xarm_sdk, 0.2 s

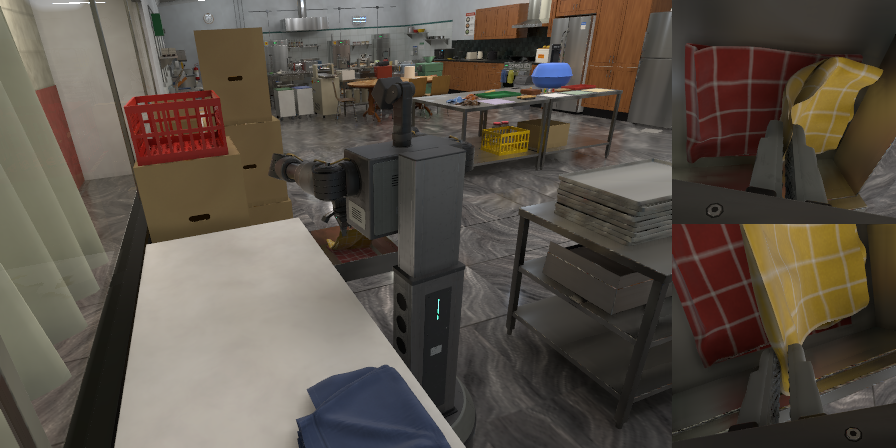R 455 -91 803, 32 8 -94, 94 -9 32, 9. L 468 37 803, 31 -17 -94, 94 -9 32, 5. Base. Camera -1117 763 1604, 84 -37 -40, -42 -91 -5
right.set_servo_cartesian([455.0, -90.6, 803.2, 161.5, -5.8, 86.5])
right.set_gripper_position(70)
left.set_servo_cartesian([468.0, 36.9, 802.9, 160.9, 7.9, 82.1])
left.set_gripper_position(36)
base.move(0.0, 0.0, 0.0)

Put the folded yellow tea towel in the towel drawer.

right.set_servo_cartesian([430.8, -88.8, 775.0, 161.0, -5.9, 86.5])
right.set_gripper_position(43)
left.set_servo_cartesian([443.9, 38.8, 774.7, 161.0, 7.9, 82.1])
left.set_gripper_position(23)
